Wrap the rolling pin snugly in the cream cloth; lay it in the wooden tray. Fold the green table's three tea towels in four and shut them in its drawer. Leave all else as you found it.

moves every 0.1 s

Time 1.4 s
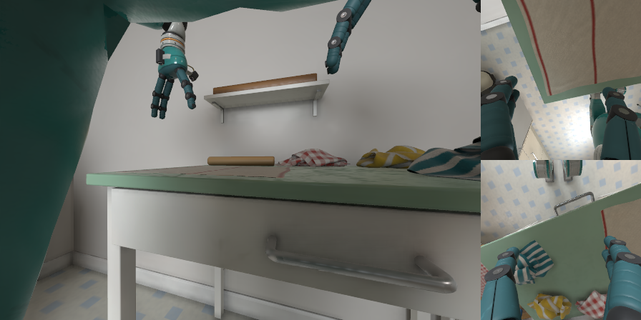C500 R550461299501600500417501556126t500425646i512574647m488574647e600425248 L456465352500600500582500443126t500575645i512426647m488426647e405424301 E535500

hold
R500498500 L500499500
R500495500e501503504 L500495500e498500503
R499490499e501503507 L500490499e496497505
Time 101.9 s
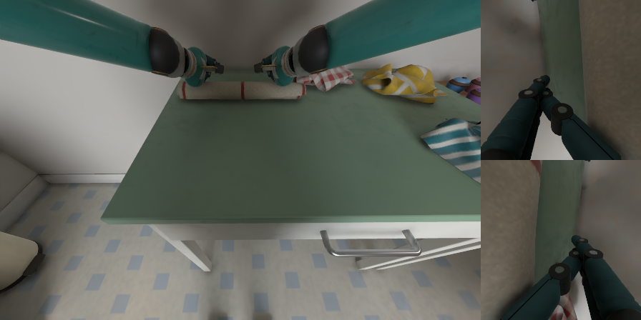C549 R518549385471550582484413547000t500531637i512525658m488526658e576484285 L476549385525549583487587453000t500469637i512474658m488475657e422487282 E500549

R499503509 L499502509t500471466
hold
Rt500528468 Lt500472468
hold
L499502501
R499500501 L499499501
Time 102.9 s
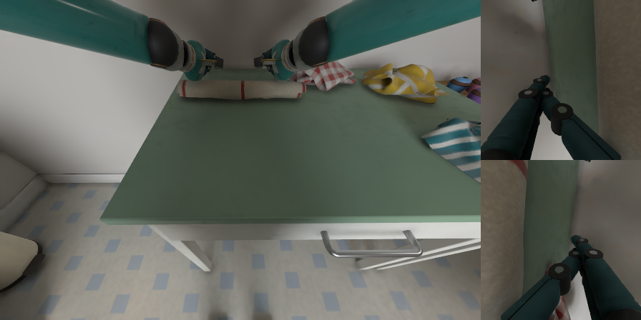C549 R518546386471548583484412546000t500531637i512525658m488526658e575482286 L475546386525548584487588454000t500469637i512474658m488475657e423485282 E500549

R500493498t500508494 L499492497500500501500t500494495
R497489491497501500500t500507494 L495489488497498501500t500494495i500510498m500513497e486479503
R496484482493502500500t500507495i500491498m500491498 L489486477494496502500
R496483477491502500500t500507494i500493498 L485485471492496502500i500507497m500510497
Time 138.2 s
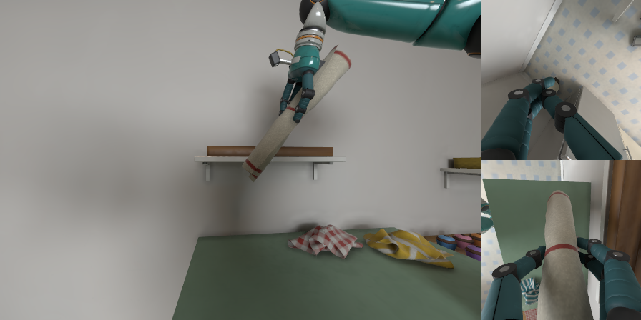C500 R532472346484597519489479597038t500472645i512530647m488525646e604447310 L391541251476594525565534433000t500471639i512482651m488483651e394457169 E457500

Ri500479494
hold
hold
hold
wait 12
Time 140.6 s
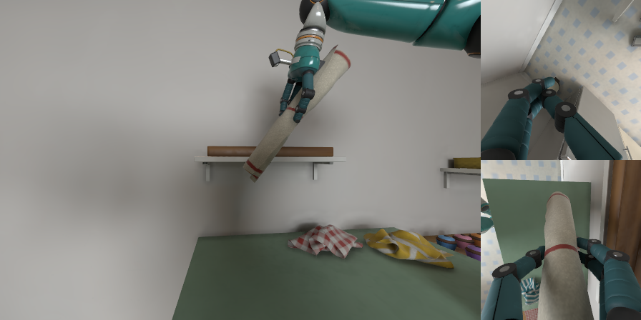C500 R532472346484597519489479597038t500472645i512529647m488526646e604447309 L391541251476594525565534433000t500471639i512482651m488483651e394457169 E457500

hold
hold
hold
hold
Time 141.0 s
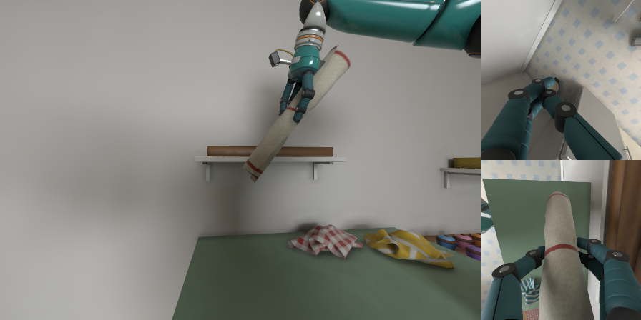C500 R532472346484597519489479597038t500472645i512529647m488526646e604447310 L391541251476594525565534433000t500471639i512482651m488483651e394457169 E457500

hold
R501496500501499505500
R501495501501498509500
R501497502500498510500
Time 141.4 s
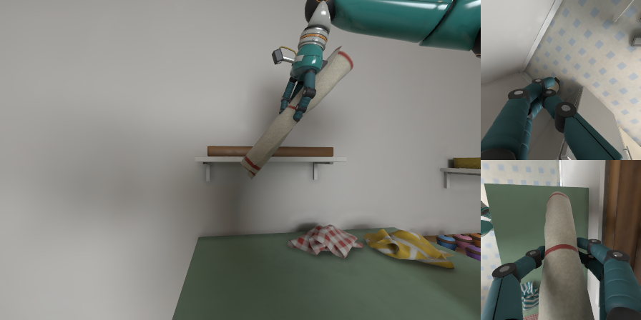C500 R532471346477595520488477597038t500472645i512529647m488526646e607448308 L391541251476594525565534432000t500471639i512482651m488483651e394457169 E457500

R500499503500498510500
R500498503500497510500
R500498502500497510500
R500498502501498510500
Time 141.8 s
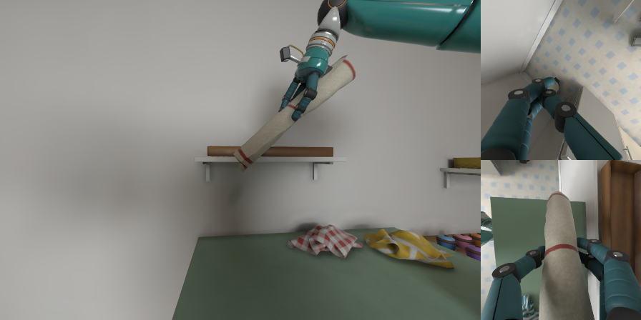C500 R531471348463591518488476596038t500472645i512529647m488526646e612452305 L391541251476594525565534432000t500471639i512482651m488483651e394457169 E457500

R501499502501498510500
R501499503500498510500
R500498503500497510500
R500498503500497510500
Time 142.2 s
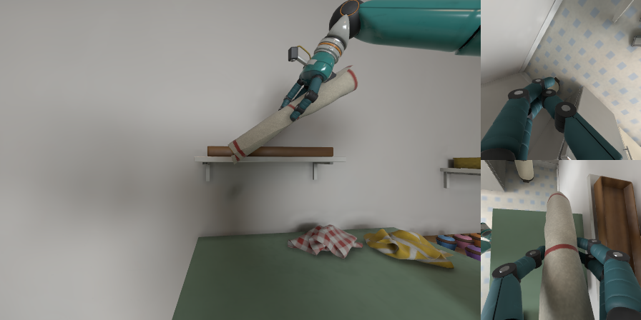C500 R531470349449585517488474596038t500472645i512529647m488526646e616455302 L391541251476594525565534433000t500471639i512482651m488483651e394457169 E457500

R500498502500498510500
R500499502500498510500
R500499503501497510500
R500499503501497510500
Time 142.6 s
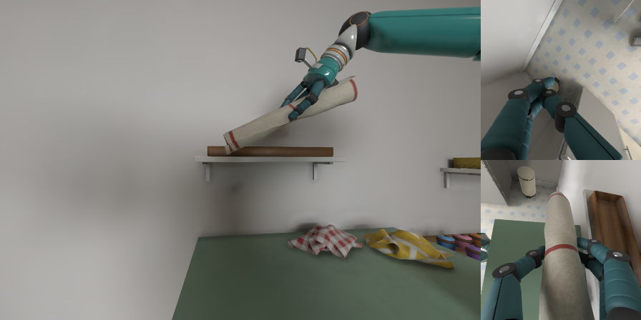C500 R530470350437576515488472595038t500472645i512529647m488526646e620458299 L391541251476594525565534433000t500471639i512482651m488483651e394457169 E457500

R500498502500498510500
R500499502500498510500
R500499503500498510500
R500499503500498510500
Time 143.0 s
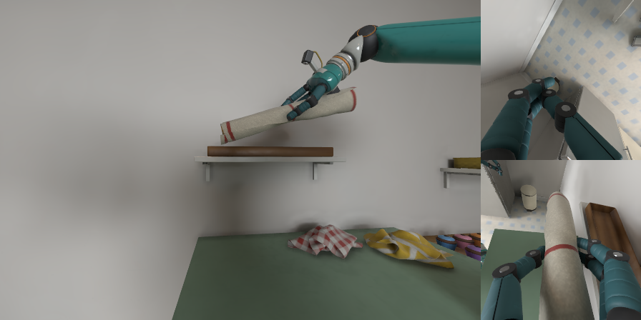C500 R530470351426566512489471595038t500472645i512529647m488526646e623461296 L391541251476594525565534433000t500471639i512482651m488483651e394457169 E457500

R500498503500497510500
R500499502501497510500
R500499502501498509500
R500499501500499506500
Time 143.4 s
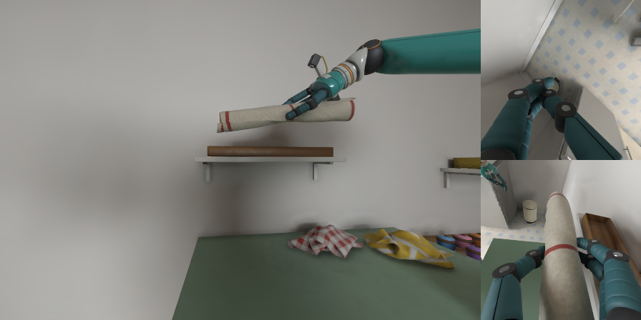C500 R530469352417554509490469594038t500472645i512529647m488526646e625464294 L391541251476594525565534432000t500471639i512482651m488483651e394457169 E457500

hold
hold
hold
hold
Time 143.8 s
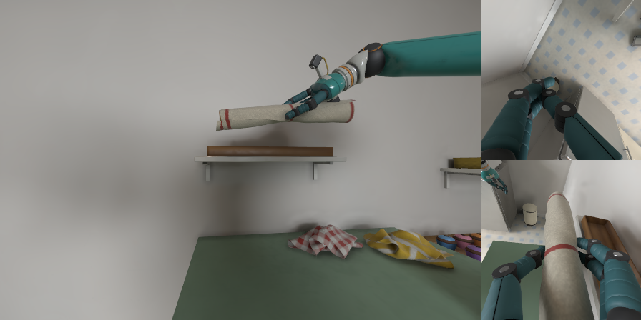C500 R530469352416553509490469594038t500472645i512529647m488526646e625464294 L391541251476594525565534433000t500471639i512482651m488483651e394457169 E457500

hold
hold
hold
hold
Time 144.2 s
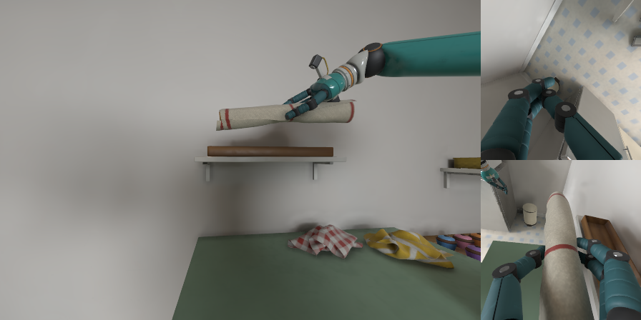C500 R530469352416553509490469594038t500472645i512529647m488526646e625464294 L391541251476594525565534433000t500471639i512482651m488483651e394457169 E457500

hold
hold
hold
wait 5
R499499510
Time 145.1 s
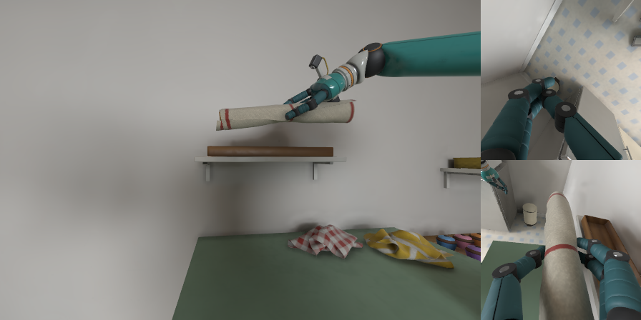C500 R530469353416553509490469594038t500472645i512529647m488526646e625464294 L391541251476594525565534433000t500471639i512482651m488483651e394457169 E457500

R498499520501500500500
R497499524
R497498523501500500500
R498498523
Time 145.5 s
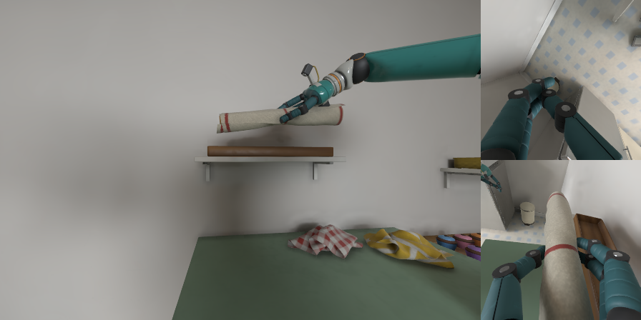C500 R528468363416553509490468594038t500472645i512529647m488526646e620460299 L391541251476594525565534432000t500471639i512482651m488483651e394457169 E457500

R498498523501500501500
R497498523502500501500
R497499524
R497499523
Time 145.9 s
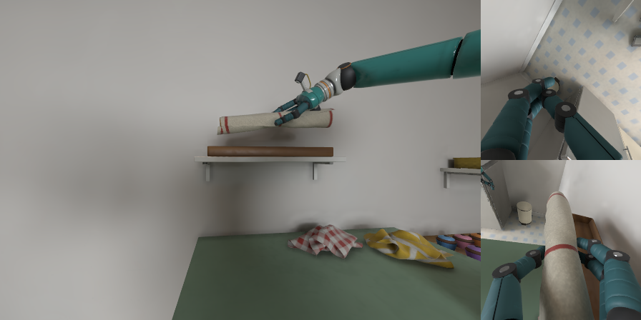C500 R527468373415552510490466594038t500472645i512529647m488526646e614456304 L391541251476594525565534433000t500471639i512482651m488483651e394457169 E457500

R497499523501501500500
R498499521
R499500518
R499500517
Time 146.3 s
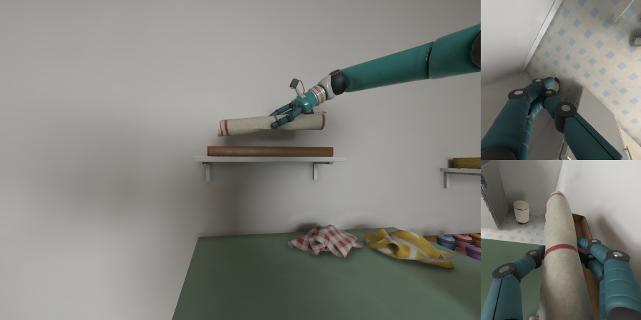C500 R526468382415552511490466593038t500472645i512529647m488526646e608452309 L391541251476594525565534432000t500471639i512482651m488483651e394457169 E457500

R498501517
R498501518
R498500518
R498500517
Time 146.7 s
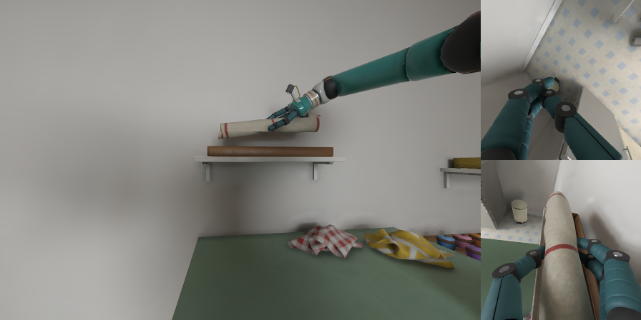C500 R525469390415552510490466593038t500472645i512529647m488526646e600450314 L391541251476594525565534432000t500471639i512482651m488483651e394457169 E457500

R498500517
R498500517
R499501517
R499501517
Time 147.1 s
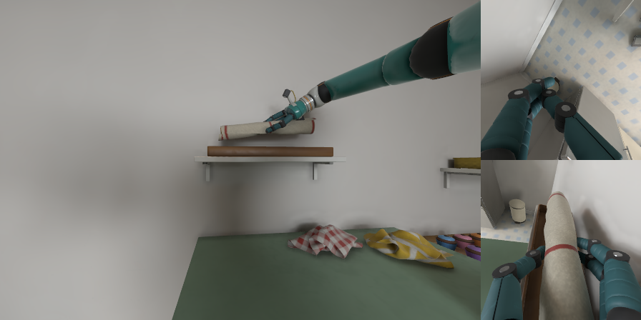C500 R524469398415552510490466593038t500472645i512529647m488526646e591450319 L391541251476594525565534433000t500471639i512482651m488483651e394457169 E457500

R498501516
R499501510
hold
hold
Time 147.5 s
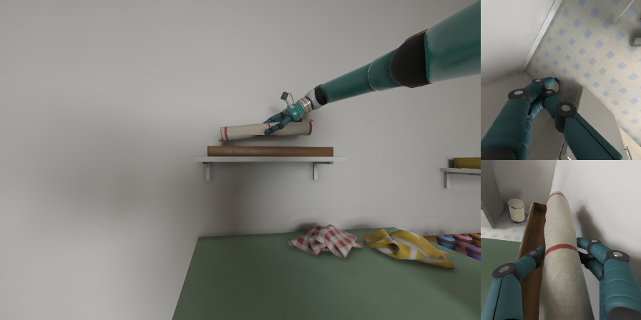C500 R524470402415552510490466593038t500472645i512529647m488526646e585452323 L391541251476594525565534432000t500471639i512482651m488483651e394457169 E457500

hold
R500499500
hold
R500502500
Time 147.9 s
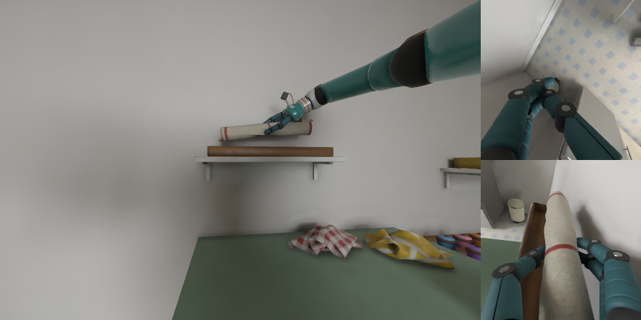C500 R524470402415552511491466593038t500472645i512529647m488526646e585452323 L391541251476594525565534433000t500471639i512482651m488483651e394457169 E457500

R501507500501500499500
R503511501501501498500
R503511501500501498500e505506500
R502511501500501498500e504507502
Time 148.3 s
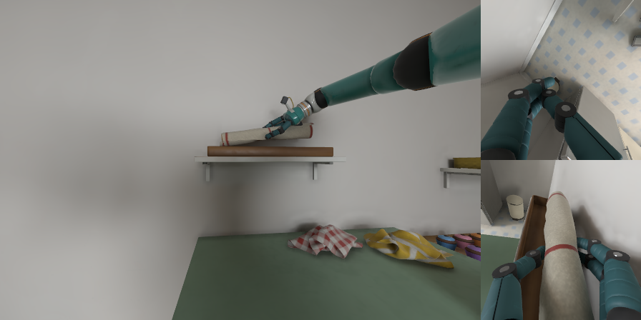C500 R524475402417555512490465593038t500472645i512529647m488526646e586454322 L391541251476594525565534432000t500471639i512482651m488483651e394457169 E457500

R502512501500501498500
R502511501500501498500
R502512501500501498500
R501508501500501497500
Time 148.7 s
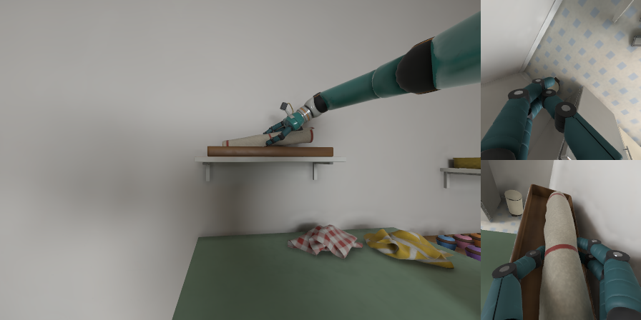C500 R525480403419557513491466593038t500472645i512529647m488526646e588456322 L391541251476594525565534432000t500471639i512482651m488483651e394457169 E457500

R500504500499501495500
R499500499499502493500e497500503
R499499500499502492500
R500500500498502493500
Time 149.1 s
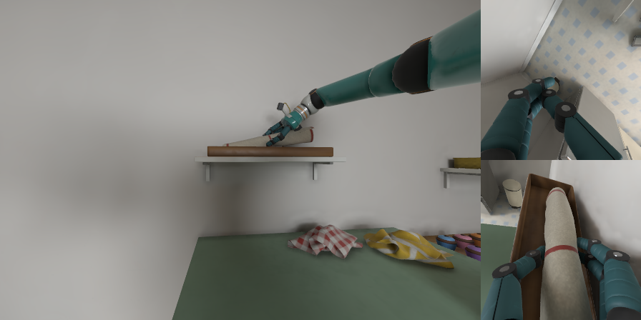C500 R525481403426566514489468594038t500472645i512529647m488526646e586456323 L391541251476594525565534433000t500471639i512482651m488483651e394457169 E457500

R499500500498503493500
R500500501499503492500
R500499501499502492500
R500500500498502492500
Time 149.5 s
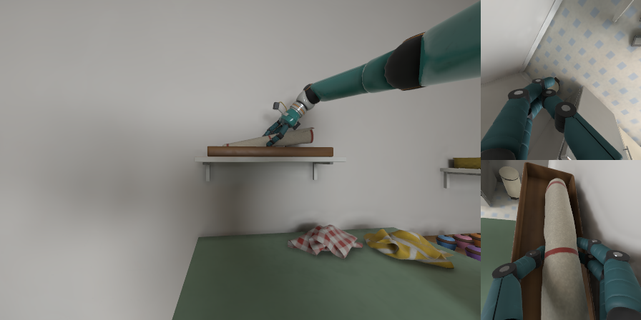C500 R525481403434574515490472595038t500472645i512529647m488526646e583454324 L391541251476594525565534433000t500471639i512482651m488483651e394457169 E457500

R499500500498502492500
R499500500498502492500
R499500500499503492500
R499500500499502492500
